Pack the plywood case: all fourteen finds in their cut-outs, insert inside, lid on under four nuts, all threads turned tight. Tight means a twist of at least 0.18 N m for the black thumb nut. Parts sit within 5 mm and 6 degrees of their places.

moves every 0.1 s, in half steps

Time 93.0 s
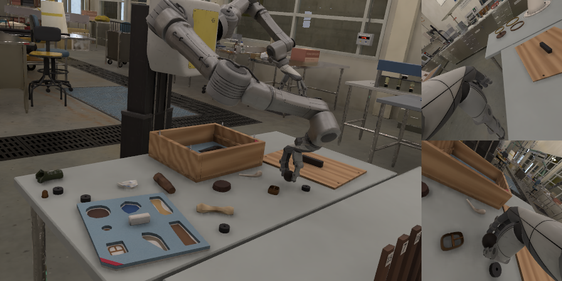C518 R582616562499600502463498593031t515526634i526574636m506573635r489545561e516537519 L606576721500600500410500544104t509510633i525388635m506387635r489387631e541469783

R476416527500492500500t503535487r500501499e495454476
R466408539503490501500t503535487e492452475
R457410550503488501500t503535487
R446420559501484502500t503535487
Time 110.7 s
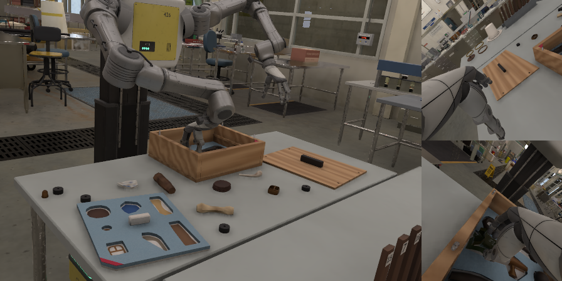C518 R496615585499600502434498575034t514523634i526575635m506573635r489546560e439537541 L580576687500600500433500574104t509510633i525388635m506387635r489387631e544469769

Rt499520495e503496500
R497498500t499520495
Rt499520495
Rt499520495
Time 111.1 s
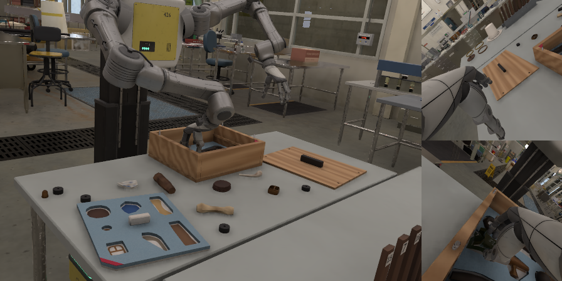C518 R496616585499600502434498575034t514523634i526575635m506573635r489546560e439537541 L580576687500600500433500574104t509510633i525388635m506387635r489387631e544469769

Rt499520495
R497496500t499520495
R496496499t499520495
Rt499520495
Rt499520495
Rt499520495
Rt499520495
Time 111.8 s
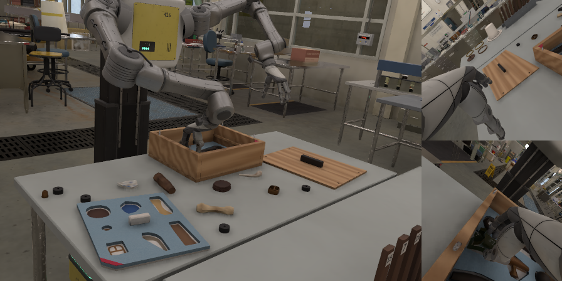C518 R495616585499600502434498575034t514523634i526575635m506573635r489546560e439536541 L580576687500600500433500574104t509510633i525388635m506387635r489387631e544469769

R496502502t498520495
R494510500t498520495
R493516499503500500500t498520495
R494516500t498520495
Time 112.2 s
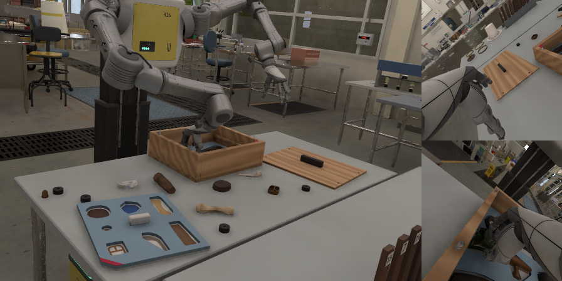C518 R495618585499600503434497575034t514523634i526575635m506573635r489546560e439538542 L580576687500600500433500574104t509510633i525388635m506387635r489387631e544469769

R497512500t499510498i499494499m500496499
Rt500499500i500499500m500499500
Ri500501500m500501500
hold
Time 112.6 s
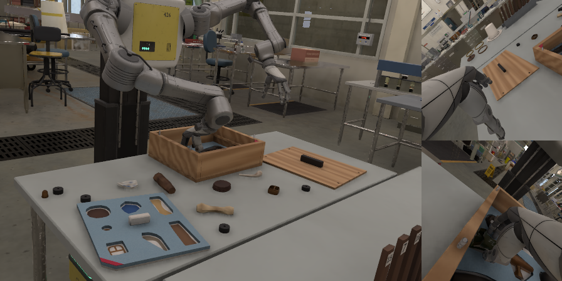C518 R495620585499600503434497575037t514521634i526576635m507574635r489546560e439539542 L580576687500600500433500574104t509510633i525388635m506387635r489387631e544469769

Rt500501500i500501500m500501500
Rt500499500i500501500m500501500
Rt499496500i500505500m500505500r500500501
Rt499494500i500508500m500510500r500498505
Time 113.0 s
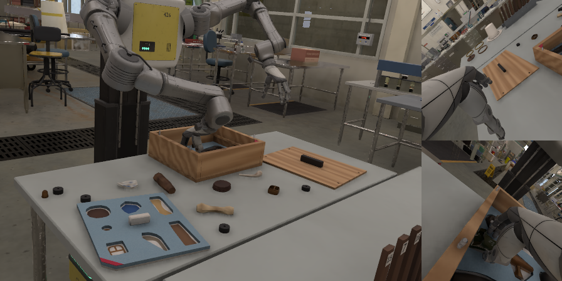C518 R495620585499600503434497575040t514520634i526578635m507576635r489546560e439539542 L580576687500600500433500574104t509510633i525388635m506387635r489387631e544469769

Rt499496500r500497507
Rt500499500r500497507
Rr500499506
Rr500500504
